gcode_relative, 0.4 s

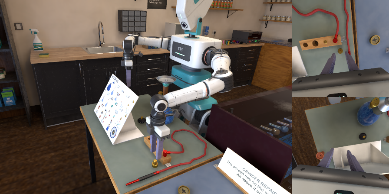R 460 -130 217, 0 0 -100, 28 96 0, 56. L 540 434 80, -1 0 -100, -3 100 0, 40. Base. Camera 907 1040 687, -41 -81 -42, -90 43 3

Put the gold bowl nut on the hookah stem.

T2 G91 G1 X0.9 Y1.3 Z-11.5 A0.1 B0.0 C0.2 S40.4
